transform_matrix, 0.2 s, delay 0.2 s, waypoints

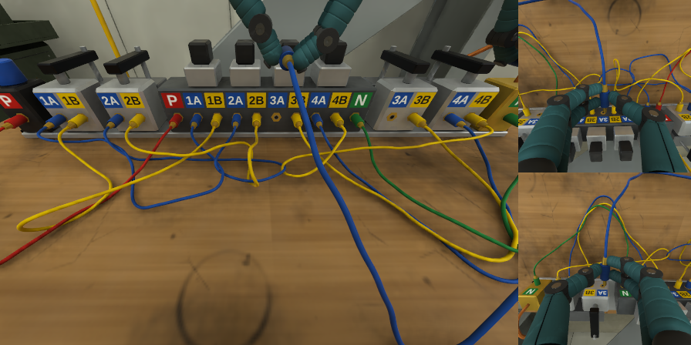R 377 -241 174, -1 0 -100, -8 100 0, 6, tips 0 -12 144, 12 11 146, -12 12 146. L 378 -25 173, 0 1 -100, 8 100 1, 7, tips 0 13 145, 12 -11 146, -12 -12 146. Base. Head 0 43. Camera 191 0 203, 73 0 -68, 0 -100 0
right matrix: -0.997 -0.080 -0.009 0.377 -0.080 0.997 -0.004 -0.241 0.009 -0.003 -1.000 0.174; gripper: 0.006; thumb: 0.000 -0.012 0.144; index: 0.012 0.011 0.146; middle: -0.012 0.012 0.146
left matrix: -0.997 0.076 -0.002 0.378 0.076 0.997 0.008 -0.025 0.003 0.008 -1.000 0.173; gripper: 0.007; thumb: 0.000 0.013 0.145; index: 0.012 -0.011 0.146; middle: -0.012 -0.012 0.146
base: 0.000 0.000 0.000
head: 0.001 0.751

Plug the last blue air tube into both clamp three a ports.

right matrix: -0.997 -0.070 -0.008 0.430 -0.070 0.998 -0.006 -0.243 0.009 -0.006 -1.000 0.081; gripper: 0.000; thumb: 0.000 0.015 0.129; index: 0.012 -0.010 0.136; middle: -0.012 -0.010 0.136
left matrix: -0.997 0.073 -0.001 0.431 0.073 0.997 0.007 -0.028 0.001 0.006 -1.000 0.080; gripper: 0.000; thumb: 0.000 -0.011 0.133; index: 0.012 0.010 0.136; middle: -0.012 0.008 0.137
base: 0.000 -0.001 -0.001
head: 0.002 0.750
